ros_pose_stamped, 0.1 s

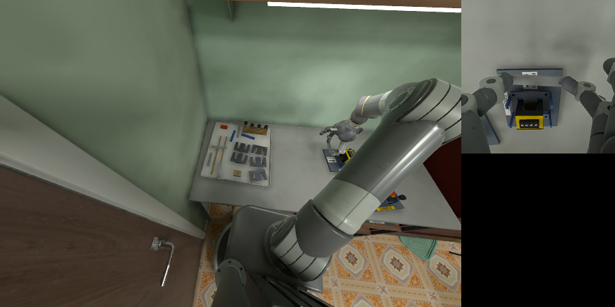R 620 -260 127, 0 0 -100, 99 14 0, 67, tips 0 -47 176, 30 94 176, 0 43 178, -30 95 177. Base. Camera 7 173 835, 52 13 -85, 24 -97 0
pose: {position: {x: 0.6200, y: -0.2598, z: 0.1270}, orientation: {x: -0.654, y: -0.756, z: 0.001, w: 0.002}}
gripper: {position: 0.0674}
thumb: {thumb_x: 0.0000, thumb_y: -0.0474, thumb_z: 0.1763}
index: {index_x: 0.0303, index_y: 0.0943, index_z: 0.1762}
middle: {middle_x: 0.0000, middle_y: 0.0433, middle_z: 0.1781}
ring: {ring_x: -0.0303, ring_y: 0.0946, ring_z: 0.1767}
base: {forward: 0.0000, left: 0.0000, turn_left: 0.000}

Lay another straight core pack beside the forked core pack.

pose: {position: {x: 0.6190, y: -0.3080, z: 0.1261}, orientation: {x: -0.639, y: -0.769, z: 0.002, w: 0.000}}
gripper: {position: 0.0527}
thumb: {thumb_x: 0.0000, thumb_y: -0.0162, thumb_z: 0.1682}
index: {index_x: 0.0303, index_y: 0.0947, index_z: 0.1763}
middle: {middle_x: 0.0000, middle_y: 0.0003, middle_z: 0.1640}
ring: {ring_x: -0.0303, ring_y: 0.0953, ring_z: 0.1762}
base: {forward: 0.0001, left: 0.0000, turn_left: 0.000}
